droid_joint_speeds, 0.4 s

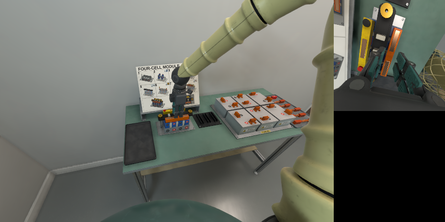R joints 147 17 20 116 -39 -42 126, 657 -162 152, 1 0 -100, -100 -6 -1, 32. Torso joints 621. Base. Camera 135 -14 628, 75 -12 -65, -16 -99 0

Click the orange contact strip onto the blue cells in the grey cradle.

[0.28, 0.09, 0.08, 0.00, 0.14, -0.33, -0.08, 0.35, -0.001, 0.000, 0.000, 0.000]
